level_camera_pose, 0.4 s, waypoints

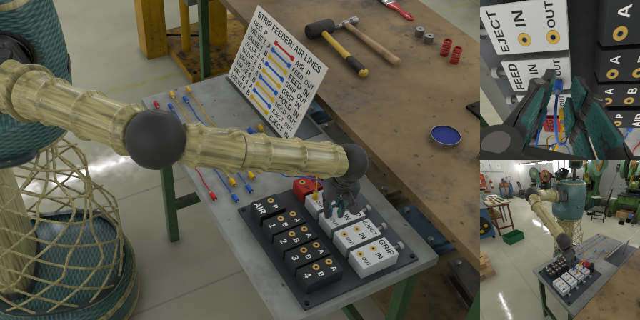R 249 1198 1091, -2 96 28, -100 0 -8, 22. Base. Camera 2052, 0 69 73, 100 0 0
R562800523498596528400500492022 B500500500

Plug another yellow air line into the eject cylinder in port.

R556788528499599514401500487022
